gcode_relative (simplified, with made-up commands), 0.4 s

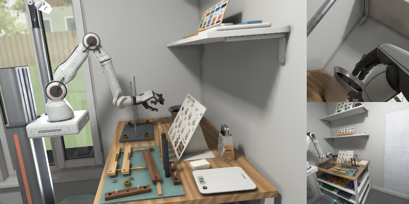R 672 219 168, 67 26 -69, 65 25 72, 41, tips 21 35 176, 34 98 178, 9 98 178, -14 57 94, -30 55 85. Base. Camera 591 -1390 554, 3 98 -21, 100 -5 -8

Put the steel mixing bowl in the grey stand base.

G91 G1 X37.3 Y-10.3 Z-5.3 A-0.4 B0.3 C-3.1 S41.1
